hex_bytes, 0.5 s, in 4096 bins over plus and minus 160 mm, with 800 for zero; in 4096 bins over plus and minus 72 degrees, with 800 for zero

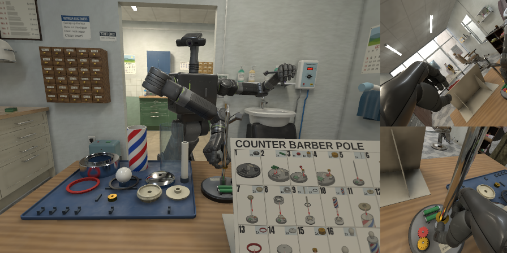R 132 303 648, 32 90 -30, -68 0 -73, 14, tips 18 25 108, 18 64 108, 6 44 67, -10 41 60, -22 40 54. L 463 -29 950, -23 71 -66, 35 69 63, 16, tips 15 -31 124, 21 -62 125, 4 -62 126, -12 -62 122, -28 -65 109. Base. Camera 397, 0 22 98, 100 -2 0

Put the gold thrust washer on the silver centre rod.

72D8069B2800800800E0E8008008008008008008008008008008008008008008007FC800803800800800D5D800800800800800800800800800800800800800800800800800800
